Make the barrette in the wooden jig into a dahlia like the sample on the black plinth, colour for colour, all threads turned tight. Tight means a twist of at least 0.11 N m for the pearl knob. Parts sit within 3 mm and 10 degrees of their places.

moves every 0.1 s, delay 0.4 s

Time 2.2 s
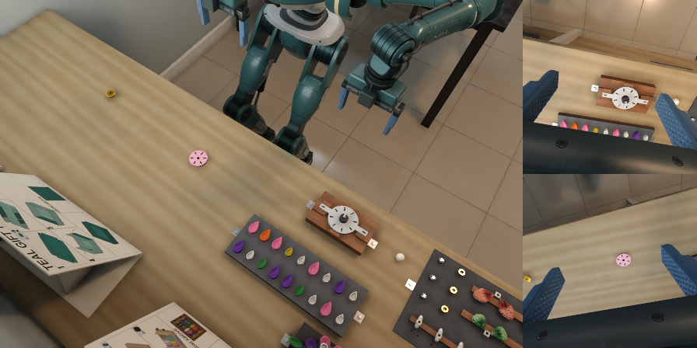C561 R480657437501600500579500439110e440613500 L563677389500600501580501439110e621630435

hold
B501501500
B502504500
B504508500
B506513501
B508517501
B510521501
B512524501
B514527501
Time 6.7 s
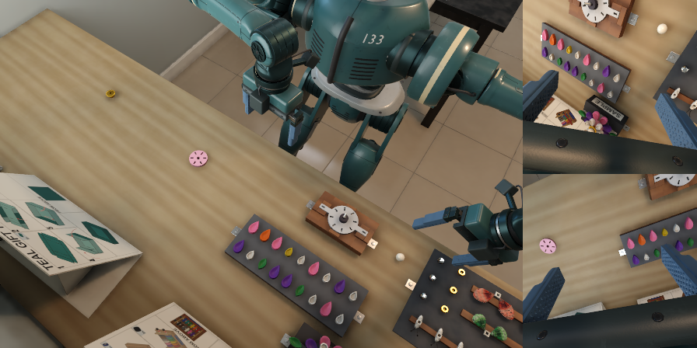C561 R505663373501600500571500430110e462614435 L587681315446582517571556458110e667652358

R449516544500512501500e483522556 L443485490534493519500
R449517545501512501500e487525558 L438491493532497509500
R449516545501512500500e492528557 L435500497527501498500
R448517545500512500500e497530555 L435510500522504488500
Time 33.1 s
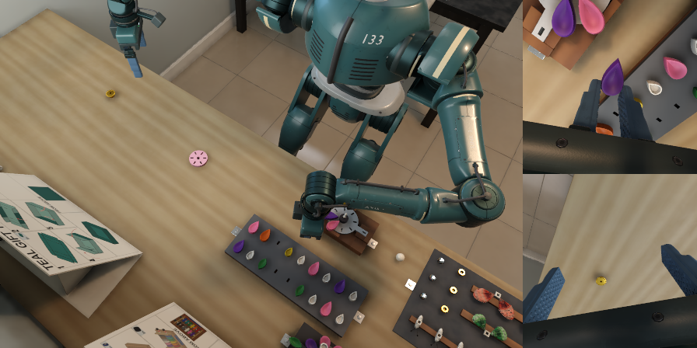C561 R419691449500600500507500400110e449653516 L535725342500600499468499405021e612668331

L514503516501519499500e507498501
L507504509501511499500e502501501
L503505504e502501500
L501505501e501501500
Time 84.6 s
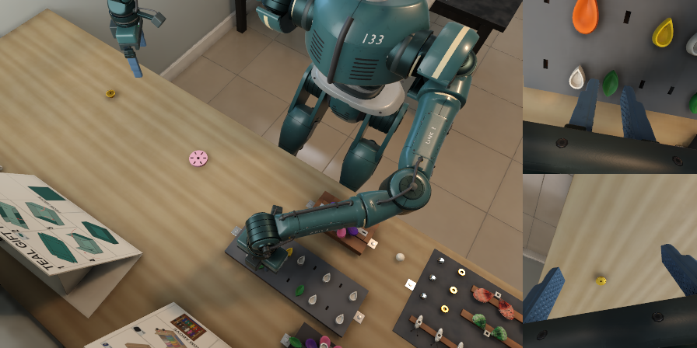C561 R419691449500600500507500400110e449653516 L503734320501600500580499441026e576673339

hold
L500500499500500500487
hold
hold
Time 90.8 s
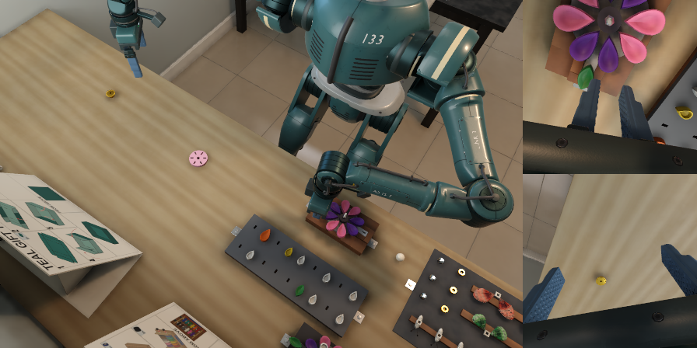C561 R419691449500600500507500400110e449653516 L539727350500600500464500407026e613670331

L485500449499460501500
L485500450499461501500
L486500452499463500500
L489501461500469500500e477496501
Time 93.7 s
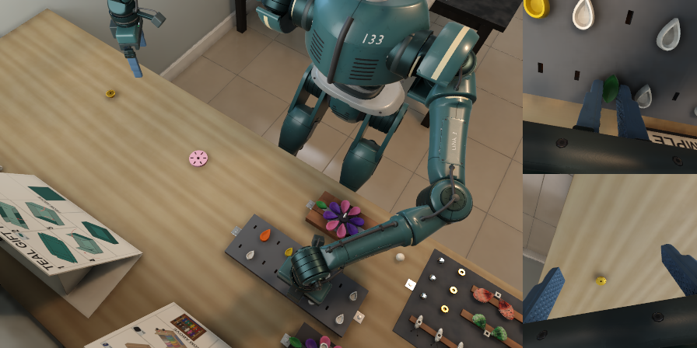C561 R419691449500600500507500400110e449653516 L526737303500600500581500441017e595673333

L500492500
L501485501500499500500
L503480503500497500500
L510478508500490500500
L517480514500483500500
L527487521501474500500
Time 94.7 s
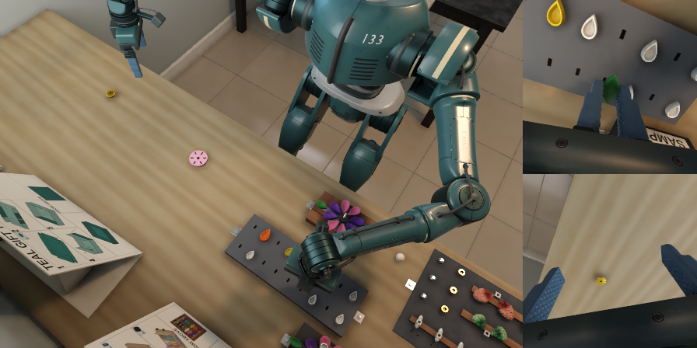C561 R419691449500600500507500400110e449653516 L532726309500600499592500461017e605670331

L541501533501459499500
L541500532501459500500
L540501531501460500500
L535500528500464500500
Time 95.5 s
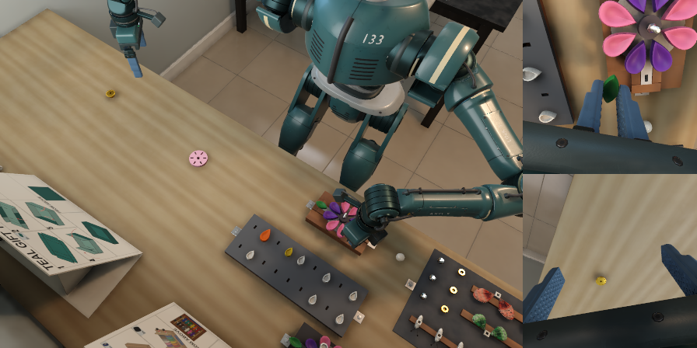C561 R419691449500600500507500400110e449653516 L563725333500600500578500562017e637669337

L502505501
L500503500
hold
hold
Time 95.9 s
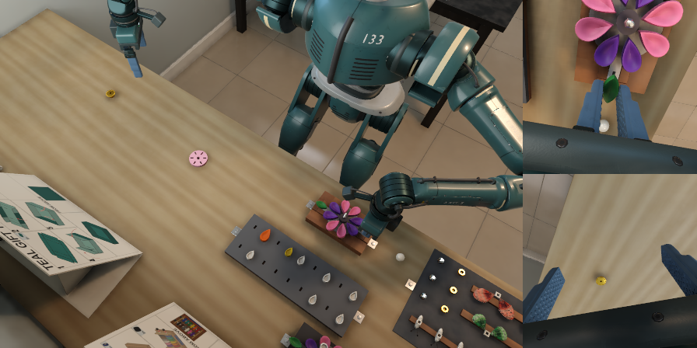C561 R419691449500600500507500400110e449653516 L571726338500600500559500581017e646668341

hold
L500501500
L500502500
L500504500
L500505500
L501506500500499500500
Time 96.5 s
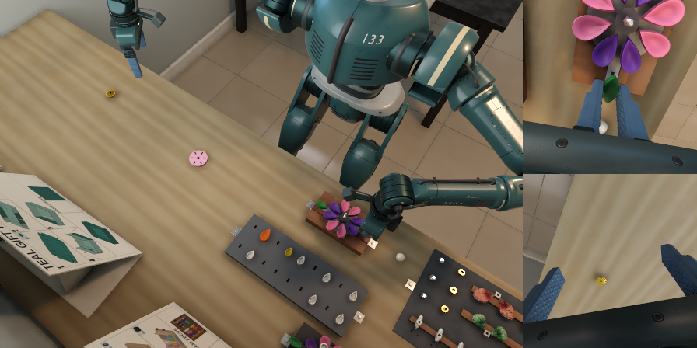C561 R419691449500600500507500400110e449653516 L571727339500600500559500580017e646668341

L501506501
L501506500
L500505500
L500504500
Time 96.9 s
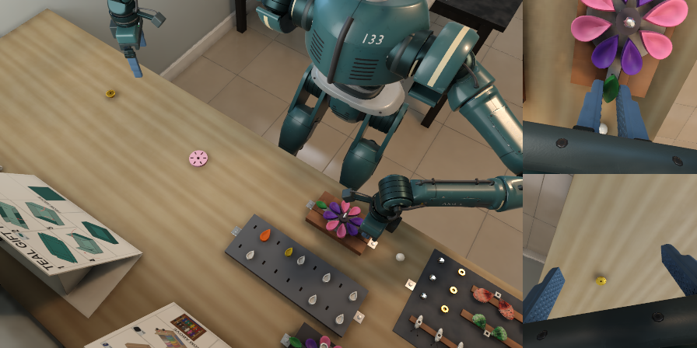C561 R419691449500600500507500400110e449653516 L571729338500600500559500580017e646669341

L500503500
L500503500
L500503500
L500502500
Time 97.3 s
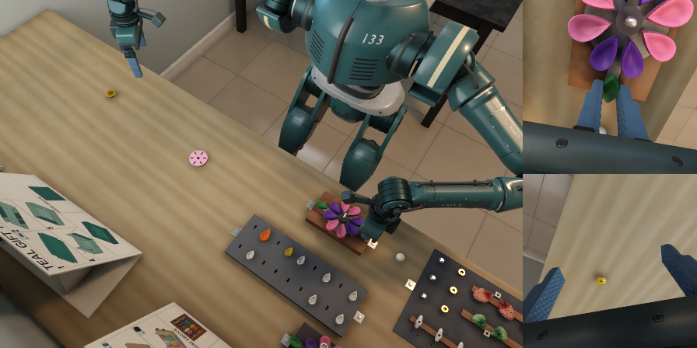C561 R419691449500600500507500400110e449653516 L571731339500600500559500581017e646669342

L500501500500500500510
L500501500500500500506
hold
hold
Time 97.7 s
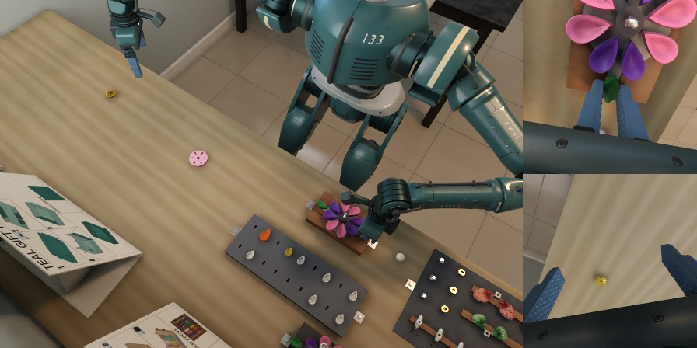C561 R419691449500600500507500400110e449653516 L571732339500600500559500581017e646670342

hold
hold
hold
R501501499500500500461 L500498500
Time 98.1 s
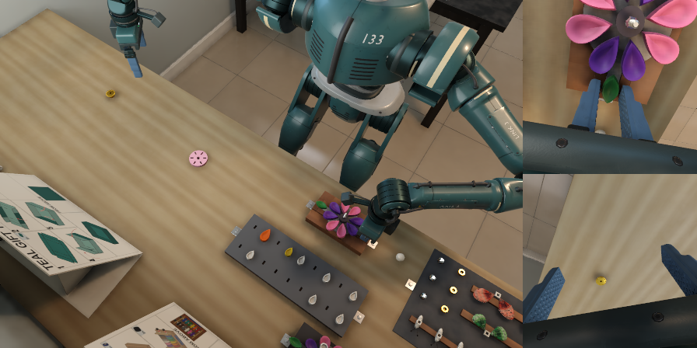C561 R419691449500600500507500400110e449653516 L571733339500600500559500581023e646670342

R502502497 L501496499
R505506493 L501492499
R510510487 L501487499
R515516480 L501481499
R519521473 L502476499
R523526468 L506474496
R526528466e490489477 L513473490
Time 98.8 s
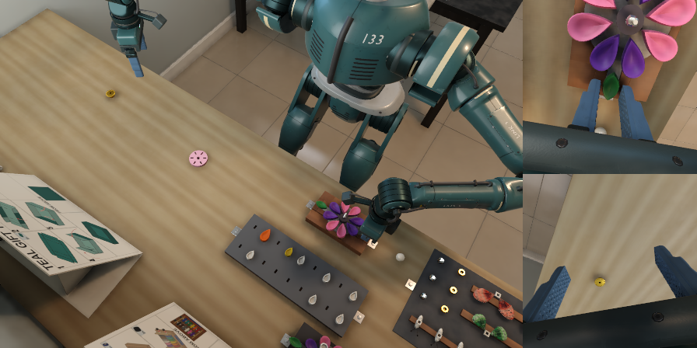C561 R420693447500600500507500400087e449653515 L571730338500600500559500581023e647669342

R527529464 L523474483
R527528464 L531474477
R528529464 L536475473
R527529464 L538477471
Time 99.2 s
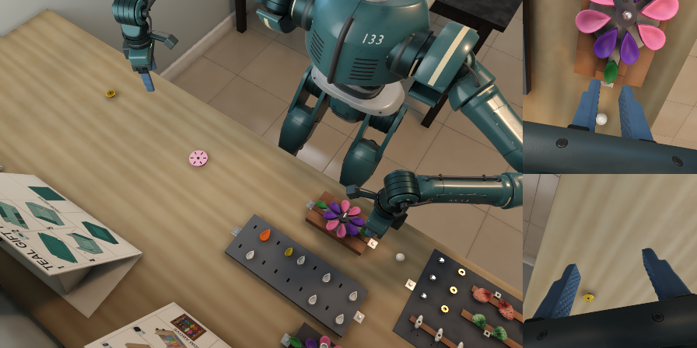C561 R427700438500600500507500400071e446651510 L573722338500600500559500581023e648666342

R527529463e491494456 L540482471
R527529464 L540488471
R525526467 L539494471
R522524470 L538498471
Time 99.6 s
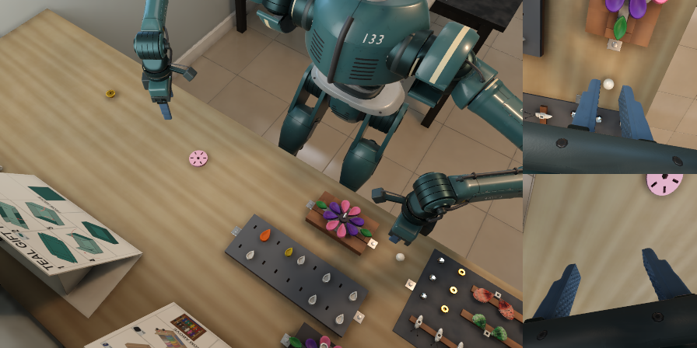C561 R440714421500600500507500400071e440647493 L586709327500600500559500581023e660658350

R516519476 L533500476
R512515483 L526500481
R507512491 L516500488
R503511496 L508500494
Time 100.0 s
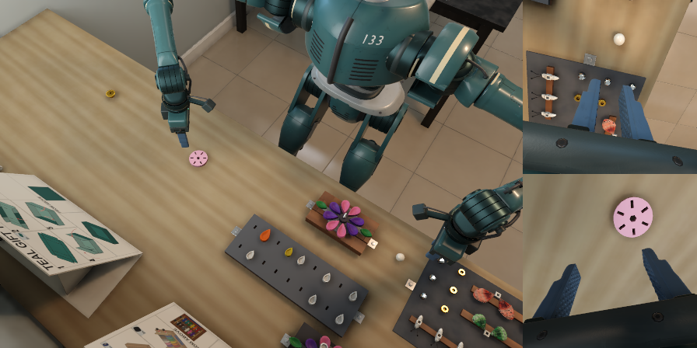C561 R451726407500600501507501400071e438646475 L603705315500600500559500581023e667655357

R500509499 L503500498
R500507500
hold
hold
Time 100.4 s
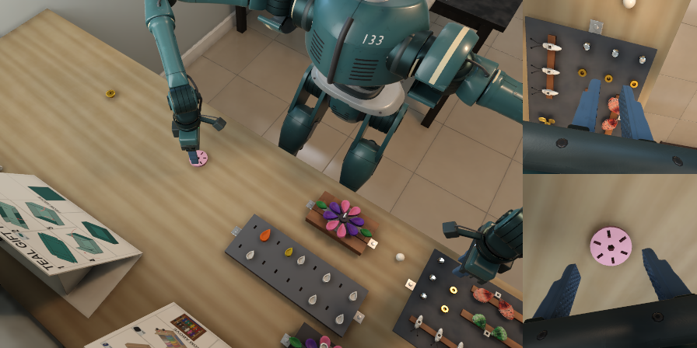C561 R456732401500600500507500400071e438648468 L612705308500600500559500581023e668654359

hold
R500501500
R501503500
R502507500
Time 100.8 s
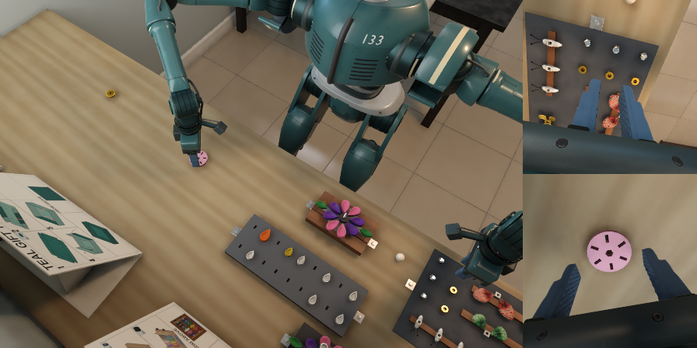C561 R456734401500600500507500400071e438649468 L613705308500600500559500581023e668654359

R502511501
R501513501
R500513500
R500510499
R500507499
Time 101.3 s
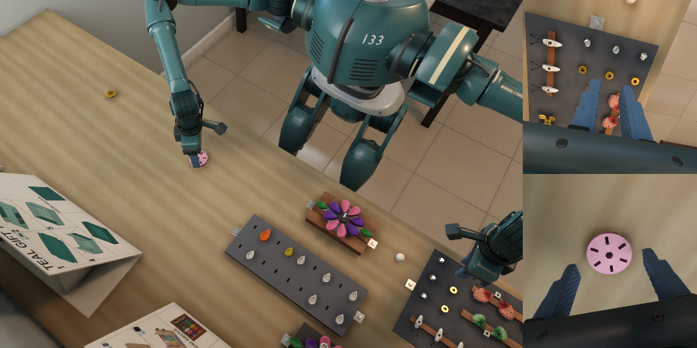C561 R456736401500600500507500400071e438650467 L613705308500600500559500581023e668654359

R500503500
hold
hold
R500500500500500500478
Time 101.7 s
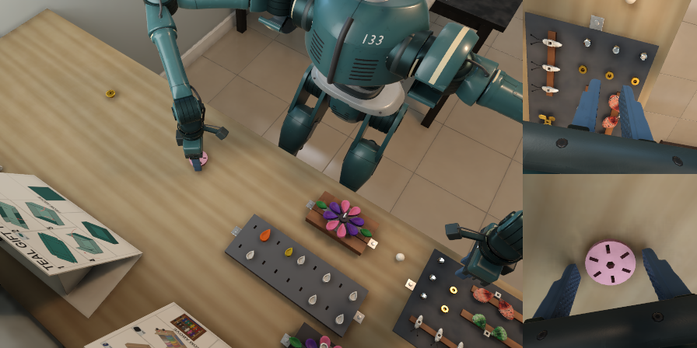C561 R456741401500600500507500400071e438652466 L612705308500600500559500581023e668654359

hold
hold
hold
hold
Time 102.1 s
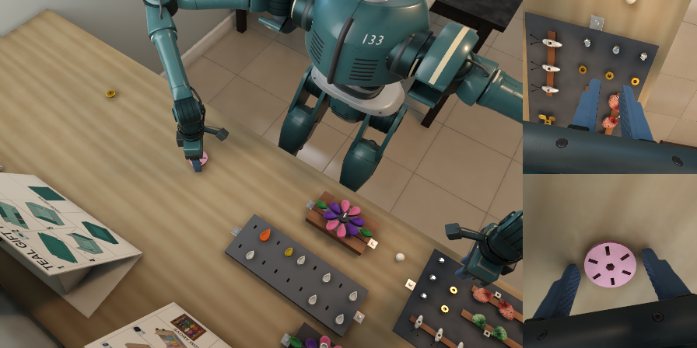C561 R456742401500600500507500400071e438652466 L612705308500600500559500581023e668654359

hold
R500500500500500500494
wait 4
R500497500
R500492500
R500482500e500490504
R501473500e500486506
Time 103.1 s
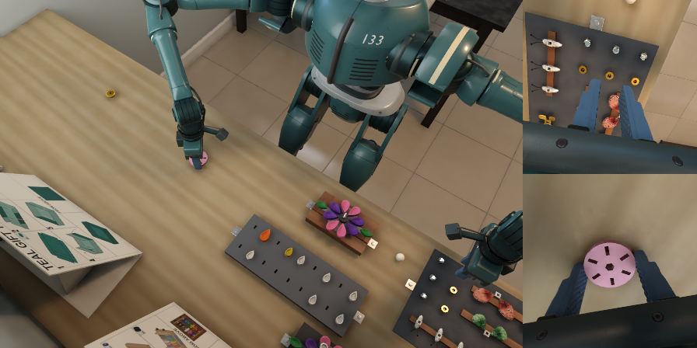C561 R456742401500600500507500400054e438652466 L612705308500600500559500581023e668654359

R505467498e501483504
R510465495500499500500
R521463489500497500500
R532464484501496499500
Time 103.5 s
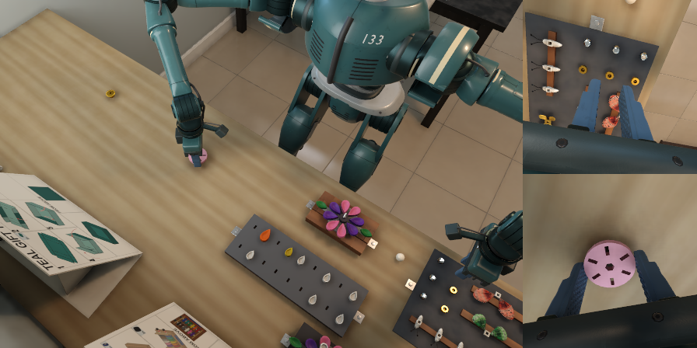C561 R456735401500600500507500400054e438649467 L612705308500600500559500581023e668653359

R544470477501495500500
R552479473500494500500
R557489470500493500500e516489450
R558496469500492499500e521492447
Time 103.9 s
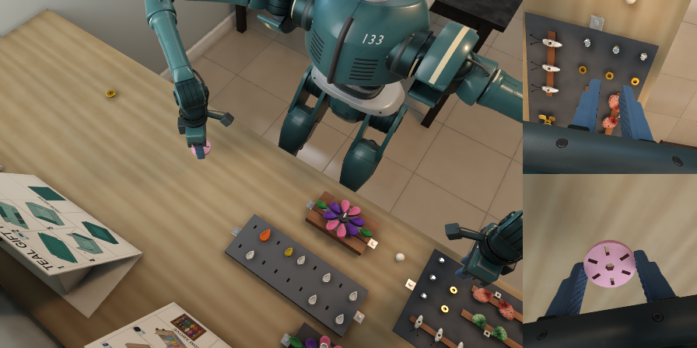C561 R464720397500600500510500401054e439642464 L612705308500600500559500581023e668654359

R559499469500492499500
R560500469499493499500
R559500469499493500500
R559500469500493500500
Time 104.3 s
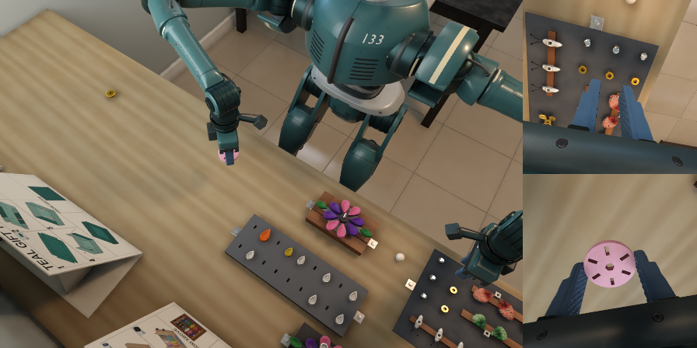C561 R487714385500600501520501402054e446638444 L612705308500600500559500581023e668654359

R559500469500493500500
R559500469499493500500e547503459
R559500469499492499500e550504463
R558500469499492499500
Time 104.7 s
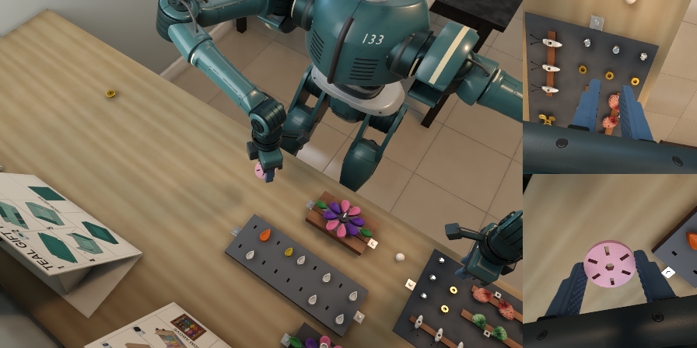C561 R512714372500600501530501405054e460639423 L612705308500600500559500581023e668654359

R555500471500493500500
R551500473499494500500
R541500478499495500500
R530502483499496500500
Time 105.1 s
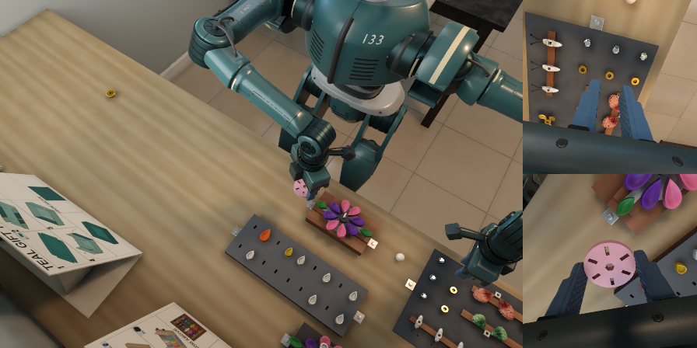C561 R536714359500600501540501408054e481641407 L612705308500600500559500581023e668654359

R517505490
R508508495
R502508497
R500507499500499500500
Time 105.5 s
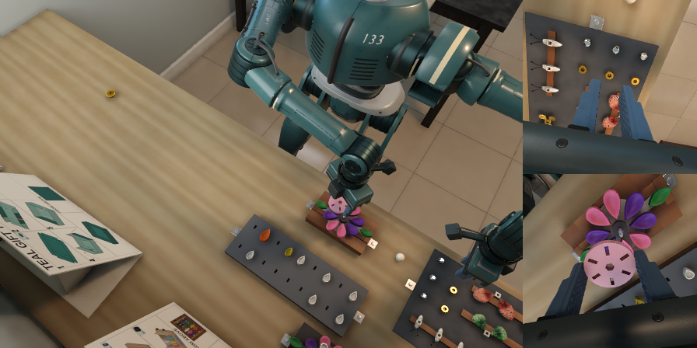C561 R554714350500600500547500412054e500645399 L613705308500600500559500581023e668654359

hold
R499502500
hold
hold
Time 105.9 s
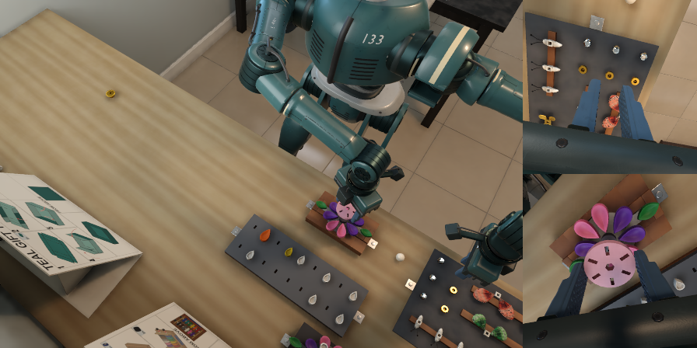C561 R557717349500600500547500412054e502647399 L612705308500600500559500581023e668654359

hold
R500500500
R501501500
R501503500
R501505501
R501506501
R501506500
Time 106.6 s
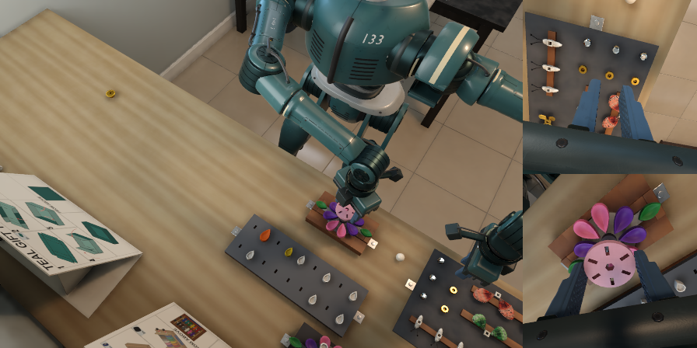C561 R557718349500600500548500412054e502647399 L612705308500600500559500581023e668654359

R501506500
R501506501
R501506501
R500506500
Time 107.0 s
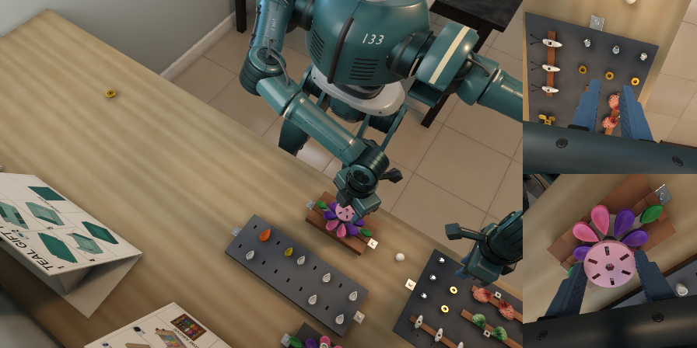C561 R557720349500600500548500412054e503649398 L612705308500600500559500581023e668654359

R500505500
R500504500
R500504500
R500505500e499506500
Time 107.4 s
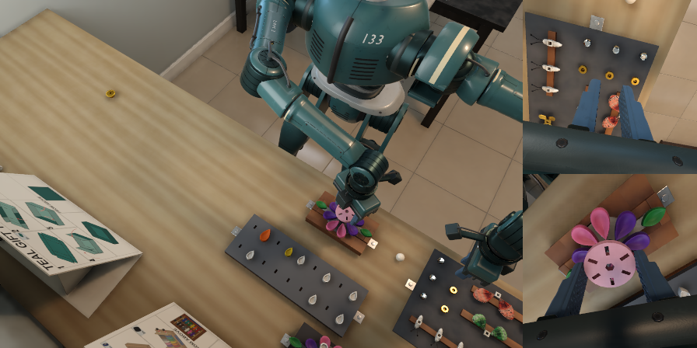C561 R557723349500600500548500412054e503650398 L612705308500600500559500581023e668654359

R500505500e500508499
R500505500e499507500
R500505500e499507500
R500506500e499506500
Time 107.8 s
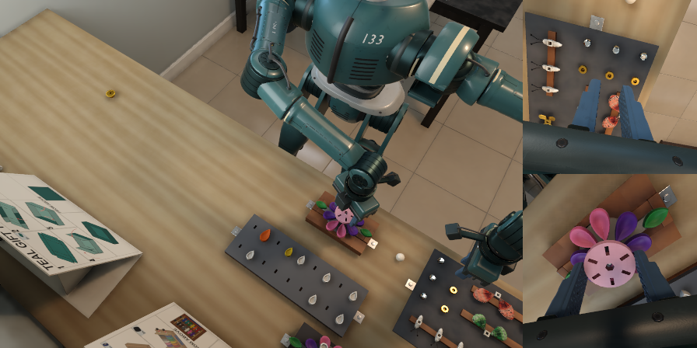C561 R557724349500600500548500412054e503651398 L612705308500600500559500581023e668654359

R500506500
R500506500
R500506500
R500505500
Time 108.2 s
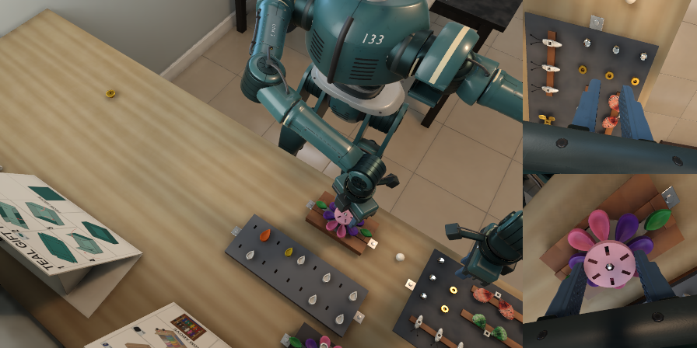C561 R557727349500600500548500412054e503654398 L612705308500600500559500581023e668654359

R499505500e499508500
R500504500
hold
R500501500
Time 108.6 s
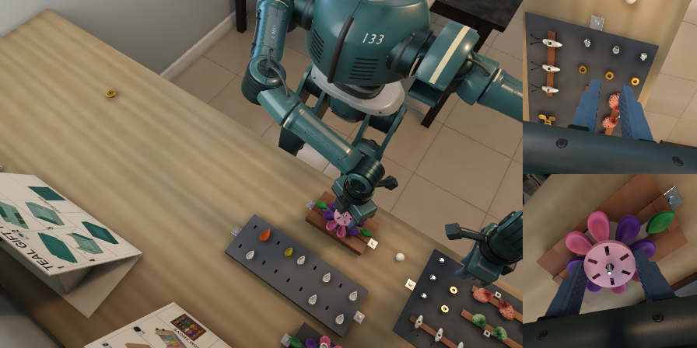C561 R557729349500600500548500412054e503656398 L612705308500600500559500581023e668654359

R500501500500500500510
R500501500500500500508
hold
R500500500
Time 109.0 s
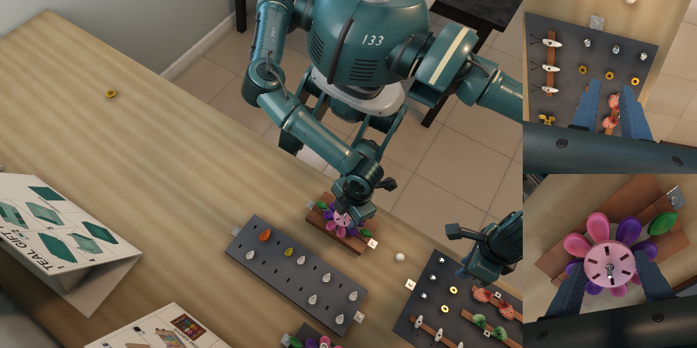C561 R557730349500600500548500412054e503658398 L613705308500600500559500581023e668654359

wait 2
R500498500
R500496500
R500491500
R500486500
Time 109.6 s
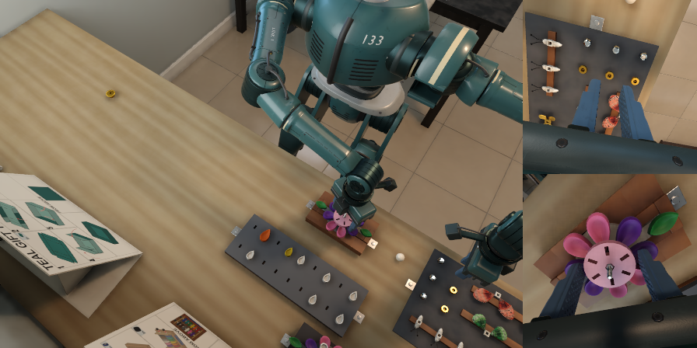C561 R557731349500600500548500412062e503658398 L612705308500600500559500581023e668654359

R499480500 L499500500500501500500
R498477502 L497501499500503500500
R491475506 L491503498500507500500
R484474512500501500500 L484507497500513500500
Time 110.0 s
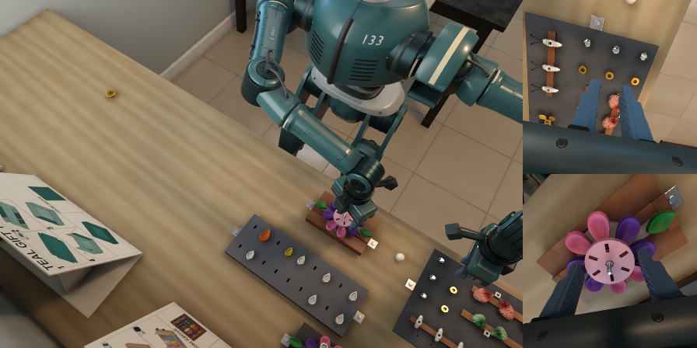C561 R557728349500600500548500412062e503657398 L612705308500600500559500581023e668654359

R472474520500503500500 L473511495500522500500e484507481
R461475528500504500500 L464515493500529500500e477509476
R450478535501505500500 L457517492499534500500e472511474
R445481540501505500500 L454518492499537500500e468514474
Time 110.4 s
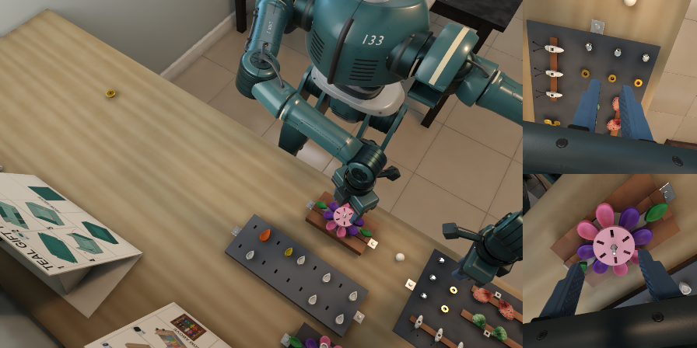C561 R554717352500600500548500412062e497650400 L609707307500600500567500574023e666656357

R442487542501505500500 L453518491500538500500e465515475
R441493542500505500500 L453519491500538500500e462513476
R441498543501506500500 L453519491500538500500
R441500543501506500500 L453518491499538500500
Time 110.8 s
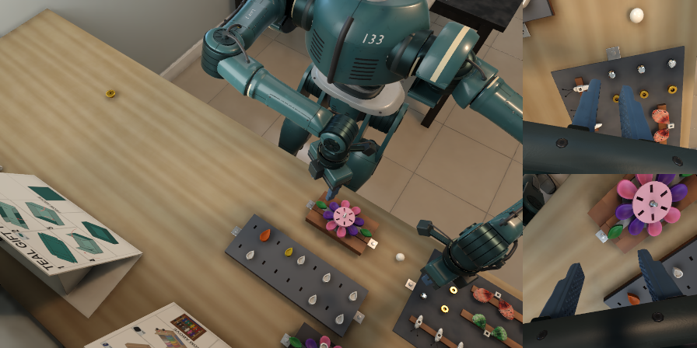C561 R538708363500600500543500410062e481643406 L595712305500600500590500543023e659659349

R441501543501505500500 L455518492499536500500
R441501543501505500500 L459517493499533500500
R441501543501505500500 L467514494500527500500
R441501543501506501500 L476511495500520500500
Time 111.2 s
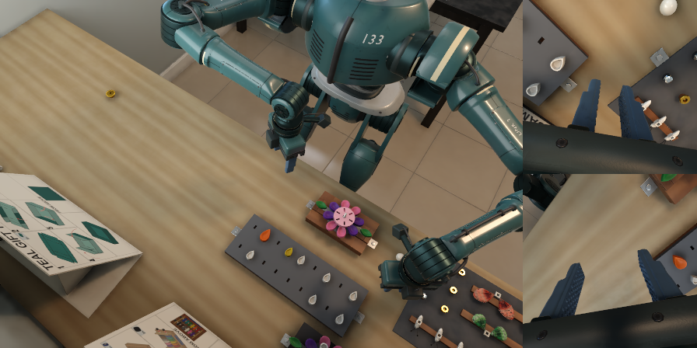C561 R514705381500600499536499407062e458640424 L575720301500600500599500489023e643665339

R441501543501506501500e485506574 L486511497499512500500
R441501543501505500500e493507574 L493511499499506500500
R441500543501505500500 L498509500
R441501543501505500500 L499506500
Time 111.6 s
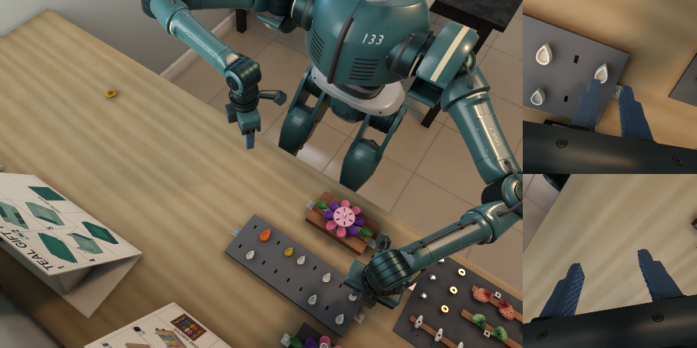C561 R490705398501600499529499404062e442642452 L559727298501600500585500448023e627669334

R440501543501506501500 L501504500
R440501543501506501500
R440501543501505501500
R441501543501505500500
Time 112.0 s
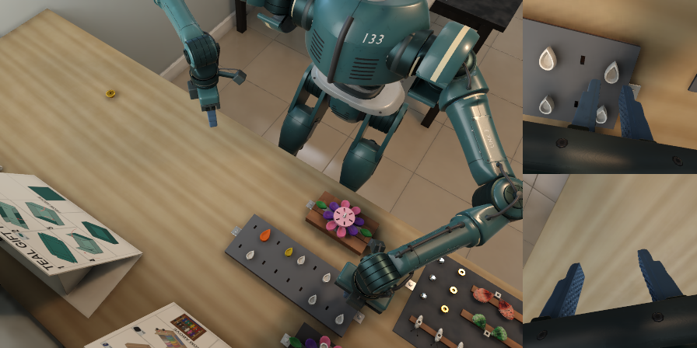C561 R463705418501600500520499402062e439647489 L557731298501600500581499441023e623671333

R444501541500505500500
R448501537500505500500
R458500530501504501500
R469501522501503501500
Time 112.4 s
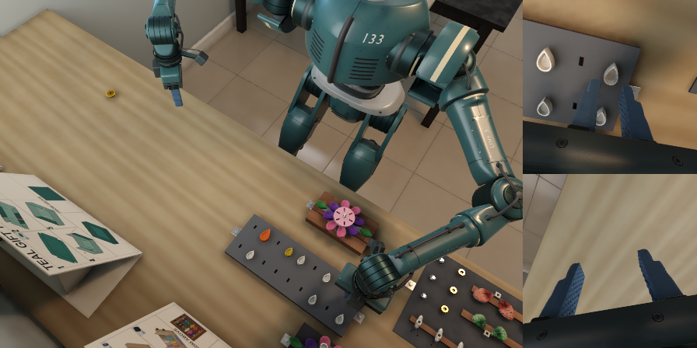C561 R442705433500600500514500401062e444651506 L557731298501600499581499441023e623671333

R482501513
R490500507
hold
hold
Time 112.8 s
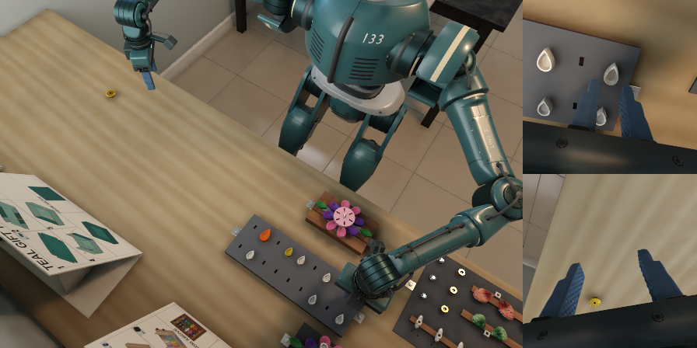C561 R423705447500600500507500400062e450654517 L557731298501600500581499441023e623671333

hold
L499501500
L499503500
L500506501
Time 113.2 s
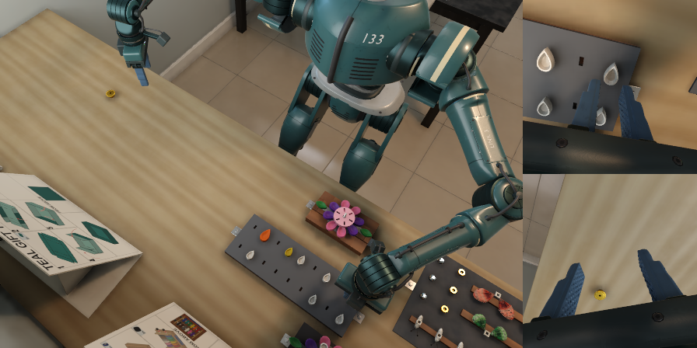C561 R419705449500600500507500400062e450655518 L557731298501600500581499441023e623671333

L501508501
L500509500
L500509499
L500507500
L500504500
